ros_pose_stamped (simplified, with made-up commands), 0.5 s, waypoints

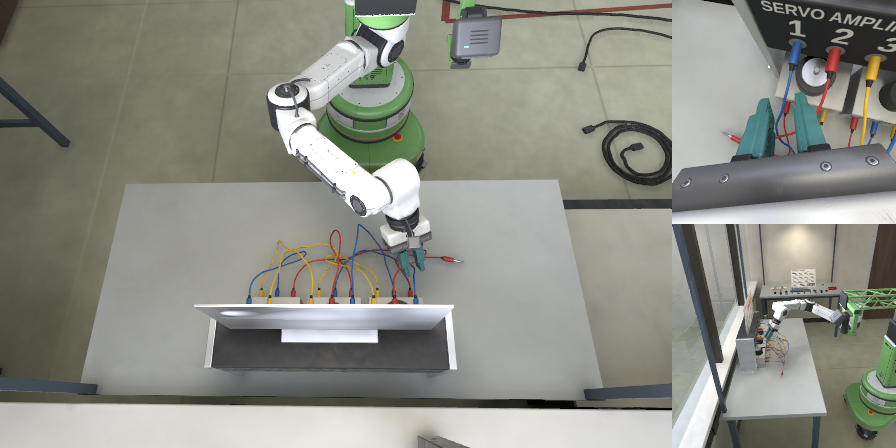R 965 48 252, 53 21 -82, 37 -93 0, 24. Base. Camera 1250 -87 1181, -39 -4 -92, 0 100 -4
pose: {position: {x: 0.9646, y: 0.0482, z: 0.2522}, orientation: {x: -0.937, y: -0.180, z: -0.295, w: 0.055}}
gripper: {position: 0.0244}
base: {forward: 0.0000, left: 0.0000, turn_left: 0.000}

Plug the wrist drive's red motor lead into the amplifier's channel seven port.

pose: {position: {x: 0.9016, y: 0.1041, z: 0.2128}, orientation: {x: -0.847, y: -0.438, z: -0.266, w: 0.139}}
base: {forward: 0.0001, left: -0.0003, turn_left: 0.000}
